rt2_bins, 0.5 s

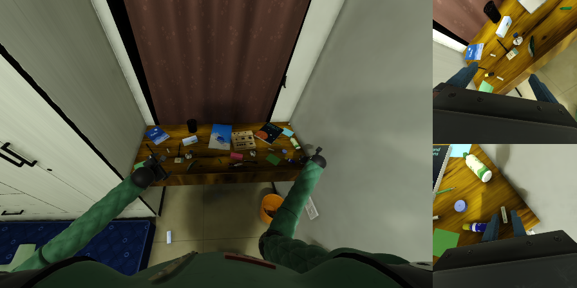R 732 -600 47, 59 -24 -77, -37 -93 0, 26. L 606 281 211, 76 -6 -65, -56 -56 -60, 110. Base. Camera 137 1 912, 65 -1 -76, -1 -100 0

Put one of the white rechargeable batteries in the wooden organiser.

0 133 128 121 128 128 128 194 128 128 128 128 128 128 0 128 128 128
